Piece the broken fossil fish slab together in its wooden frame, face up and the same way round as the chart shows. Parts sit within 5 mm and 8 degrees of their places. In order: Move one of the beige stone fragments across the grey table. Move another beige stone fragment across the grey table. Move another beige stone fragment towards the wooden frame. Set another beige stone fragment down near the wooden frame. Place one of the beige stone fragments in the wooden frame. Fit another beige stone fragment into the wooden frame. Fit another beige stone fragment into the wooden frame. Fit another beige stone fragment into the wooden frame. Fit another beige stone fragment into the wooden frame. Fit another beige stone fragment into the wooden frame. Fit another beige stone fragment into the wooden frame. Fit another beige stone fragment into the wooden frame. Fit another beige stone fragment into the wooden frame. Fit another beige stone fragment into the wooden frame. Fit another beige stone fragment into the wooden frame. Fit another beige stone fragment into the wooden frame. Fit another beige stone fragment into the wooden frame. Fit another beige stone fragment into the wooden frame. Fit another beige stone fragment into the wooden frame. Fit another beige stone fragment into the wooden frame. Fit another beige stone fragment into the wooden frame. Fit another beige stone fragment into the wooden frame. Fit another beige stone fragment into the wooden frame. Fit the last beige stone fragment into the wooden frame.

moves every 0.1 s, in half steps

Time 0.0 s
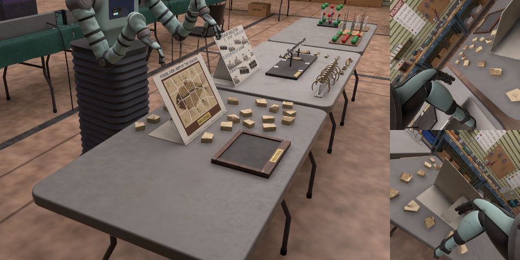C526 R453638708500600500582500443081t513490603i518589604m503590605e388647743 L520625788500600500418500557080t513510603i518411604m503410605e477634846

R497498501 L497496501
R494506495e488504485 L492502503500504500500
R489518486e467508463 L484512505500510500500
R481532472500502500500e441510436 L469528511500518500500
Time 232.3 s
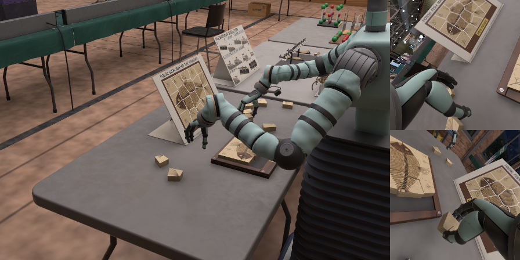C526 R557677642501600500401501485031t513518604i518561605m503561605e644633687 L502670566500600500567500426056t513495605i518427605m503426606e567642497

R483494442499550502500
R483498442500550500500
R485502443500550500500
R487506446500550500500
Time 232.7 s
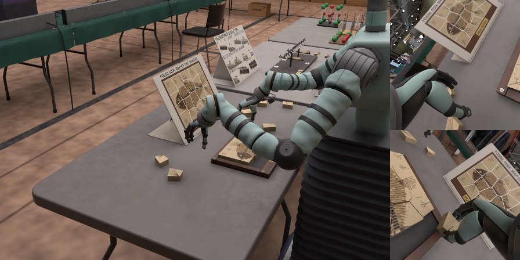C526 R554677631500600499402500518031t513518604i518561605m503561605e636643672 L502670566500600500567500426056t513495605i518427605m503426606e567642497

R490510454500548500500
R493508469500538500500
R498506483503524499500
R501502494503512499500
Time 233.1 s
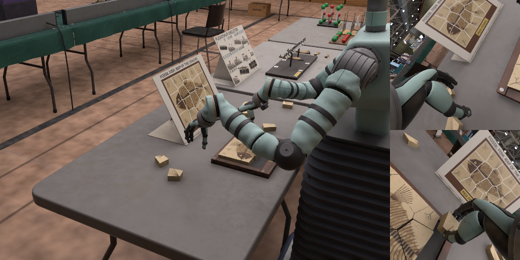C526 R551679624501600500411500546031t513518604i518561605m503561605e632649657 L502670566500600500567500426056t513495605i518427605m503426606e567642497

R503498499500504500500
hold
hold
R504502502503496499500
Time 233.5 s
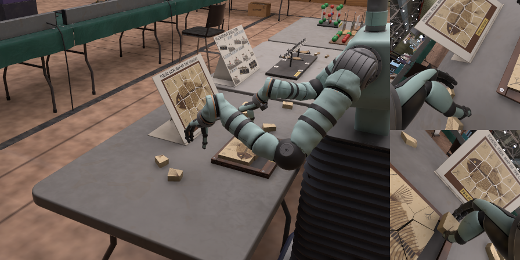C526 R551679624500600500412500547031t513518604i518561605m503561605e632650656 L502670566500600500567500426056t513495605i518427605m503426606e567642497

R504508502505496498500
R503512499
R503514499503498499500
R504512500
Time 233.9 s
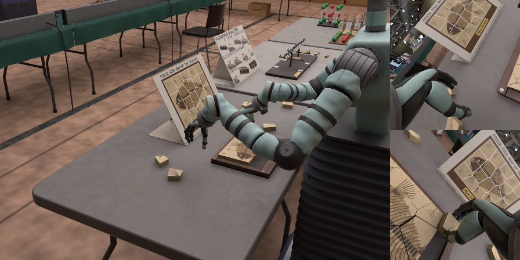C526 R552683624502600503411500545031t513518604i518561605m503561605e632650656 L502670566500600500567500426056t513495605i518427605m503426606e567642497

R505508498
R505504496
R505502496
R505506498
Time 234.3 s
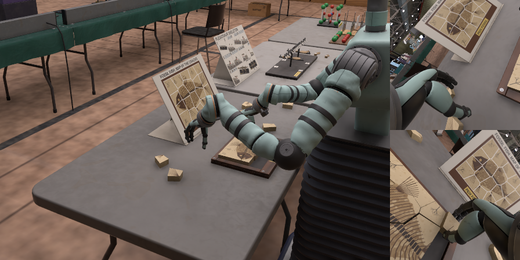C526 R552685623502600503411500545031t513518604i518561605m503562605e632650656 L502670566500600500567500426056t513495605i518427605m503426606e567642497

R504510500
R500510500
R500506500t501512497i500492499m501495498
R500500500t500504500i500497500m500498500
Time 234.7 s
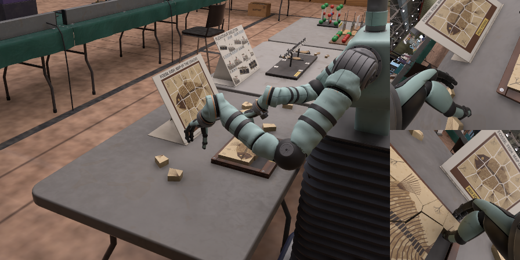C526 R552687623502600503411500545031t513518604i518561605m503562605e633650656 L502670566500600500567500426056t513495605i518427605m503426606e567642497

Rt500499500i500501500m500501500
R503498499t500499500i500501500m500502500
Rt500499500i500502500m500502500
Rt500498500i500502500m500503500
Rt500494500i500506500m500505500
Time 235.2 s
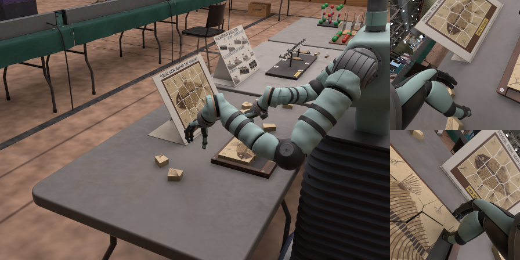C526 R552687623502600503411500545037t513515605i518564605m503565605e633650656 L502670566500600500567500426056t513495605i518427605m503426606e567642497

hold
Ri500503500
hold
hold
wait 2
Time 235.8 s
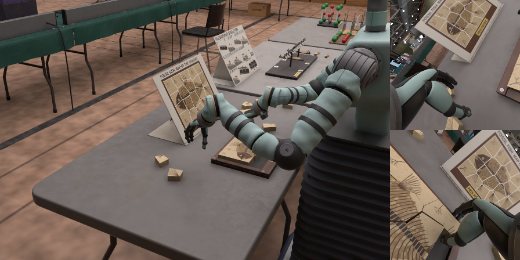C526 R552687623502600503411500545046t512510605i518568605m503568605e633650656 L502670566500600500567500426056t513495605i518427605m503426606e567642497

R502488501
R504478505500502500500
R514468516499510502500
R525462533499518502500t500498500i500502500m500502500e518508505
